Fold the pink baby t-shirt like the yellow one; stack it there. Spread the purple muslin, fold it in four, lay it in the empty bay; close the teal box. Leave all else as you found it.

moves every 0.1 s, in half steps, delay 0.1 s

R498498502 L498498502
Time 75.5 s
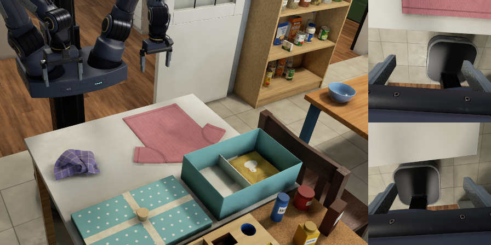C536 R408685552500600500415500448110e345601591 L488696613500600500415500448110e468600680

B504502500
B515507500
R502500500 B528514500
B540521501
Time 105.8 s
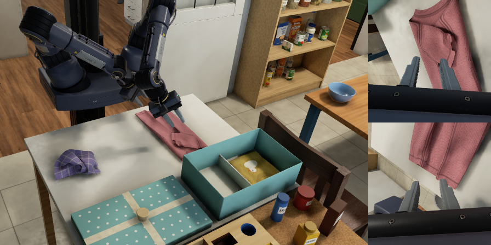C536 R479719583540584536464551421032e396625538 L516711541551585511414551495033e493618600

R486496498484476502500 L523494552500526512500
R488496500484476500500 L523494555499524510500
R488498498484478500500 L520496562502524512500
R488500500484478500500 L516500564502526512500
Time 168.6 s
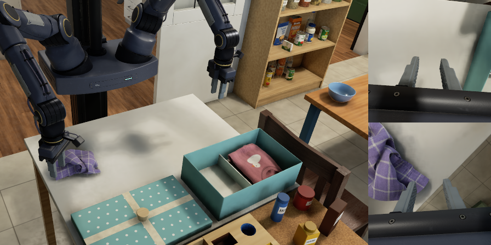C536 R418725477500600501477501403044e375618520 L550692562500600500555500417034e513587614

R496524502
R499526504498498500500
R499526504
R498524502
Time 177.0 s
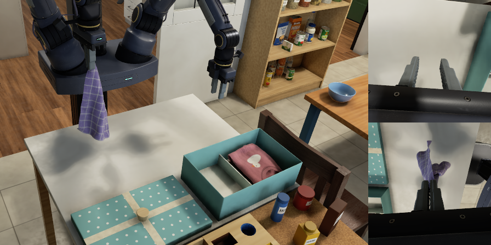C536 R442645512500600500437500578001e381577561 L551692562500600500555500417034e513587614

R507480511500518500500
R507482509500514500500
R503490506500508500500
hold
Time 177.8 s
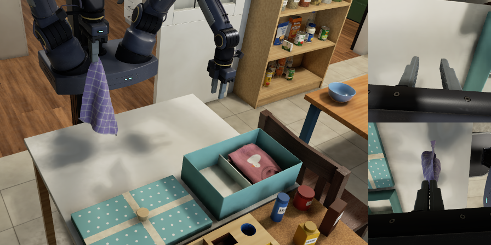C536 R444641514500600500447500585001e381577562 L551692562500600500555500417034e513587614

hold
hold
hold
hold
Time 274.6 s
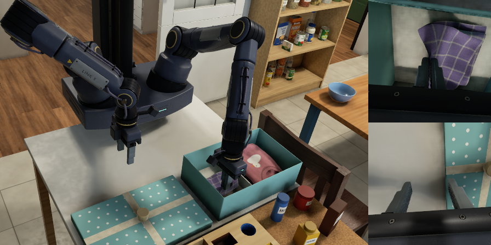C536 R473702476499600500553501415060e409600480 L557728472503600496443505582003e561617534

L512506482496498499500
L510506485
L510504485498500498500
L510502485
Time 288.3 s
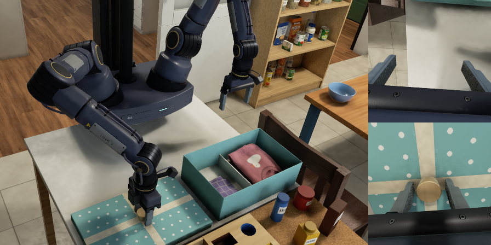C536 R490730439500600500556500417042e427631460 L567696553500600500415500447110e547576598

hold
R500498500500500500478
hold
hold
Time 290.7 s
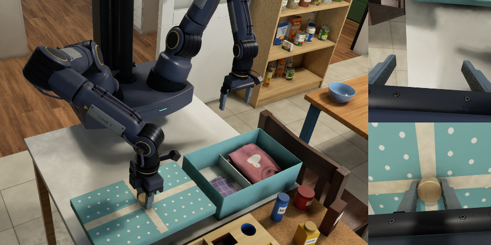C536 R491712440500600500556500417036e424621464 L567696553500600500415500447110e547576598

R503456506
R503458506
R505462505
R505466505
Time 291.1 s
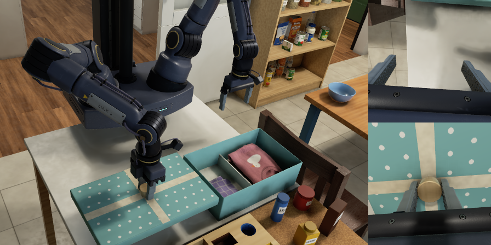C536 R492703441500600500556500417036e423616466 L567696553500600500415500447110e547576598

R502474504
R501480504
R501488504
hold
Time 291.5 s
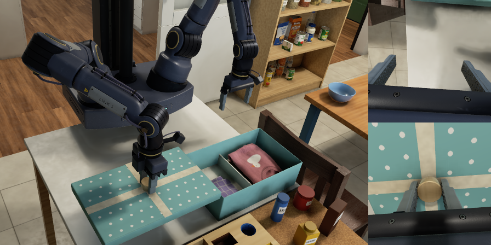C536 R493699441500600500556500417036e423614467 L567696553500600500415500447110e547576598

hold
R498498500
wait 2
R505498505
R509496509
R516496512
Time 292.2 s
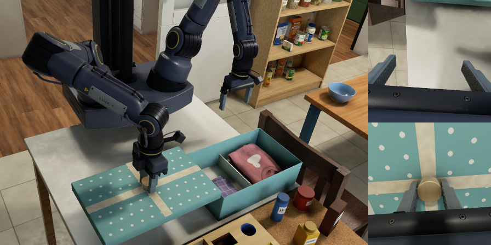C536 R493699442500600500556500417036e424614467 L567696553500600500415500447110e547576598

R520496516
R527496519
R533496524
R542496531
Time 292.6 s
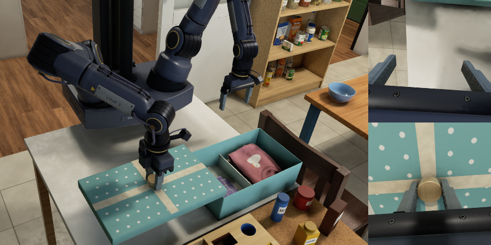C536 R499698445500600500556500417036e429614467 L567696553500600500415500447110e547576598

R547494534e536510497
R554494539
R560496543500500498500
R569496548
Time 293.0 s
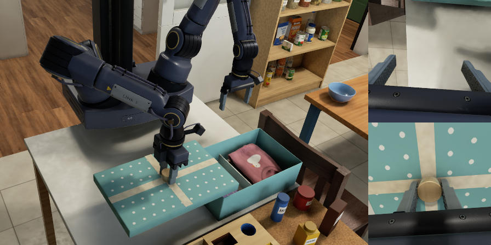C536 R510698453500600500556500417036e438615467 L567696553500600500415500447110e547576598

R575496551
R577498553
R580496554e574518513
R580498554
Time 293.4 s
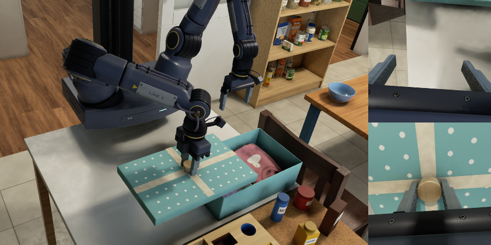C536 R527698464500600500556500417036e453618470 L567696553500600500415500447110e547576598

R582498556
R580498556
R578500554
R571502549
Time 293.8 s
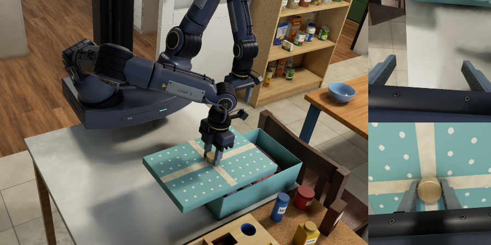C536 R544698475500600500556500417036e470621476 L567697553500600500415500447110e547576598

R566502546e565528532
R562502542
R555504537
R545502533
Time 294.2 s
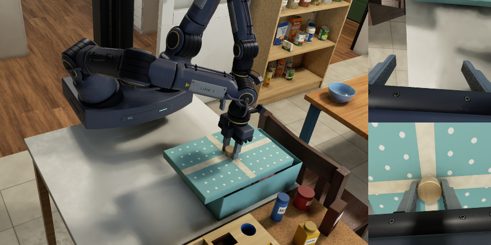C536 R559699485500600500556500417036e484626484 L567697553500600500415500447110e547576598

R538502527
R531504522
R525504519
R518502514
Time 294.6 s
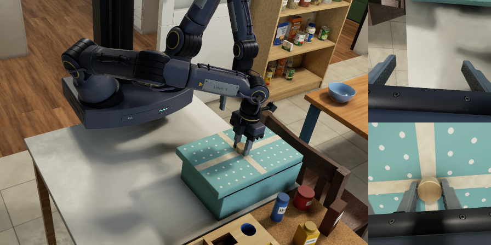C536 R568700491500600500556500417036e491630490 L567697553500600500415500447110e547576598

R511502511
R507500507500500498500
R505500505
hold
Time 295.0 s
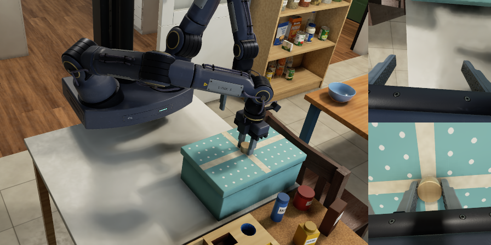C536 R571701493500600500556500417036e493631492 L567697553500600500415500447110e547576598

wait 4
R496498501
hold
hold
hold
R496498499
R496502499500500502500
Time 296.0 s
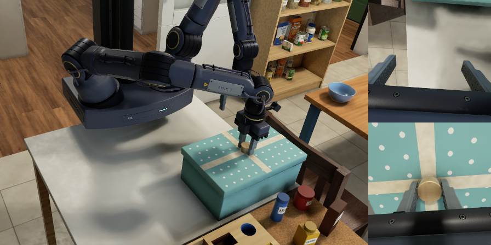C536 R571701493500600500556500417036e493631492 L567697553500600500415500447110e547576598

R498506498
R498510500
R498508500
R496508501
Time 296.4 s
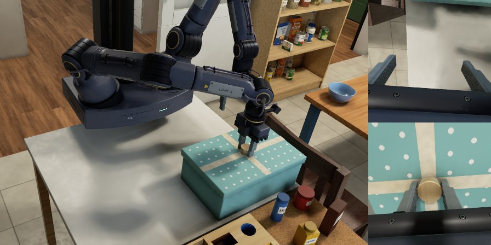C536 R571704492499600500556500417036e493632492 L567697553500600500415500447110e547576598

R496508501
R498510500
R498510500
R496508501
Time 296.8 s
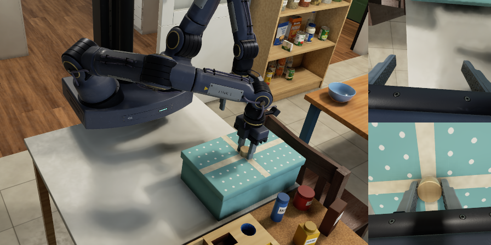C536 R571706492499600500556500417036e494634492 L567697553500600500415500447110e547576598

R496508501
R496508501
R498508500
R498504500
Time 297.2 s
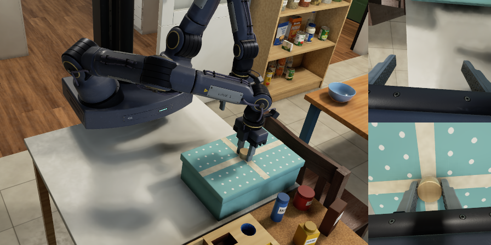C536 R571708492500600500556500417036e494635492 L567697553500600500415500447110e547576598

R496504501
R496504501
R496504501
R498498500
hold
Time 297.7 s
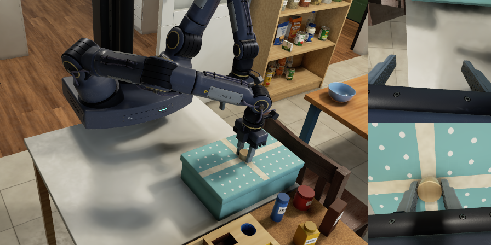C536 R571709492499600500556500417036e494635492 L567697553500600500415500447110e547576598

hold
hold
hold
hold
R496498501500500500523
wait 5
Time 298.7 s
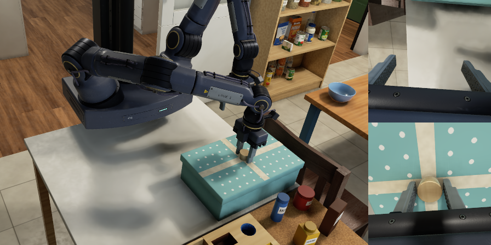C536 R571709492499600500556500417058e494635492 L567697553500600500415500447110e547576598

hold
hold
R498496500502500500503
R498490500
R496484501500500498503
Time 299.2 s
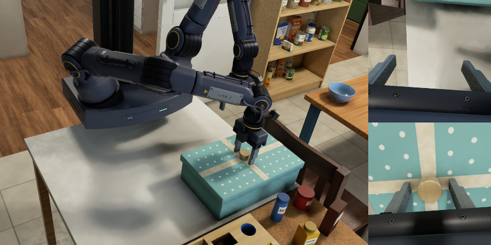C536 R571709492499600501556501417062e494635492 L567697553500600500415500447110e547576598

R496480502
R494476501500500500503
R492476501
R490474501500500500503
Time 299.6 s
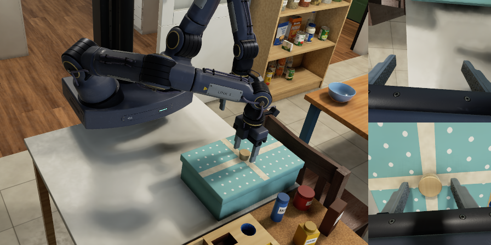C536 R570704492500600501556501417068e493632491 L567697553500600500415500447110e547576598

R488472502
R486472500500500500503
R480472501
R476472501500500500503
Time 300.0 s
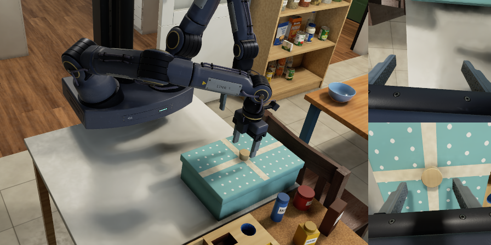C536 R568699492500600500556501417074e490627490 L567697553500600500415500447110e547576598

R472472500
R466474500500500500503
R460478501
R454480500500500500503
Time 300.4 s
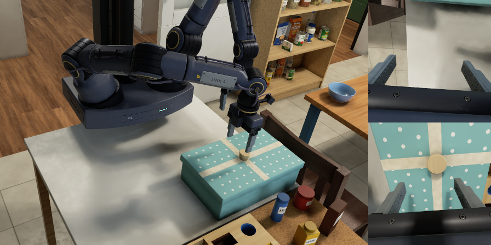C536 R562693492500600500556500417080e483621487 L567697553500600500415500447110e547576598

R448480501
R441482500500500500503e452476474
R437486498
R429488497500500500503
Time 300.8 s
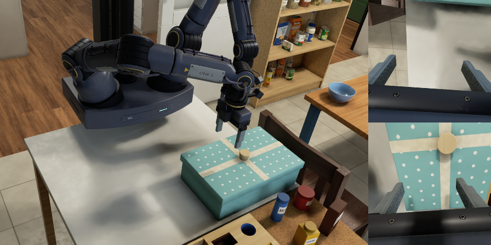C536 R551690492500600500556500417086e473615481 L567697553500600500415500447110e547576598

R423490498
R417492497502500502503
R415494495
R411496495500500500503e423474484
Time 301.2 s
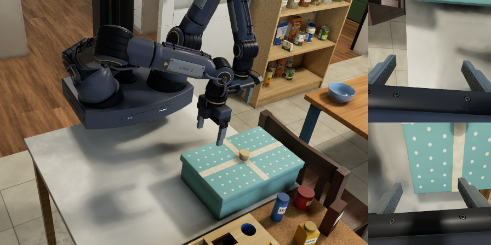C536 R534688491500600500556500417092e458607478 L567696553500600500415500447110e547576598

R405498496
R402500494500500500503
R402502494
R401502495500500502503
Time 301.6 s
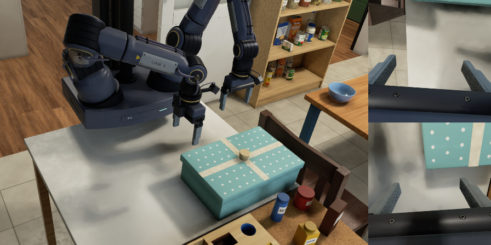C536 R514688490501600500556500417098e439600477 L567697553500600500415500447110e547576598

R402502492e415478513
R406502492502500502503
R408504494
R415504495500500500500
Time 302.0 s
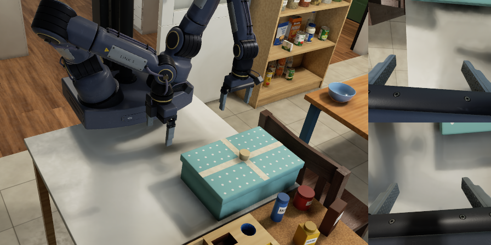C536 R493688488500600501556501417104e421595482 L567696553500600500415500447110e547576598

R421504494
R431504495500500500505
R441502498
R457502497
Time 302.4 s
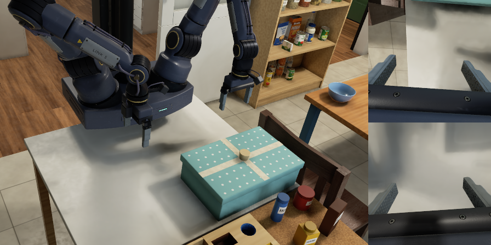C536 R476690487500600500556500417109e408590490 L567696553500600500415500447110e547576598

R478500499
hold
hold
hold
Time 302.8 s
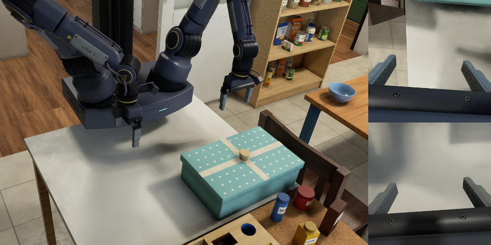C536 R472690487500600500556500417109e406589492 L567696553500600500415500447110e547576598

hold
hold
R500500502
hold
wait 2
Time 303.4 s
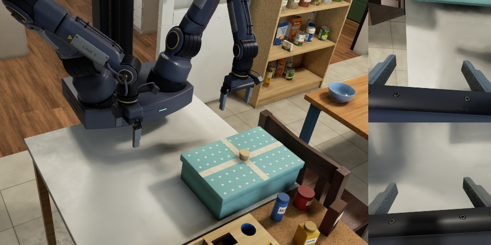C536 R473690487500600500556500417109e407589492 L567696553500600500415500447110e547576598

hold
hold
hold
hold
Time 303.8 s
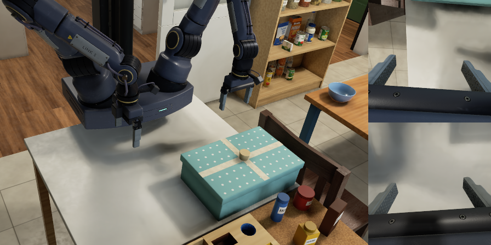C536 R473690487500600500556500417109e407589492 L567696553500600500415500447110e547576598

hold
hold
hold
hold
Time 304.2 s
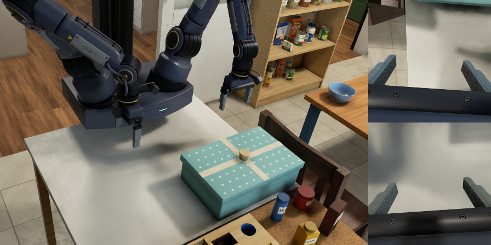C536 R473690487500600500556500417109e407589492 L567696553500600500415500447110e547576598

done
